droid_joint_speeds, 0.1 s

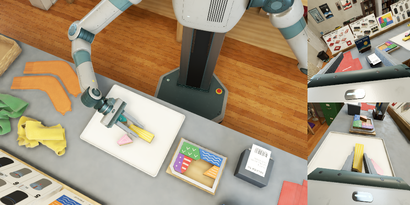R joints 29 49 -42 100 -81 53 -58, 576 -179 35, 18 80 -58, 97 -22 0, 35. L joints -1 37 59 134 86 -89 157, 453 483 342, 88 -35 -33, -42 -89 -19, 128. Torso joints 795. Base. Camera 905 39 1115, -40 -16 -90, -27 96 -4

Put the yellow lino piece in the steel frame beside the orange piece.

[0.08, 0.07, 0.02, 0.15, 0.00, 0.04, 0.18, 0.79, 0.00, 0.00, 0.00, 0.00, 0.00, 0.00, 0.00, 0.00, 0.000, 0.000, 0.000, 0.00]
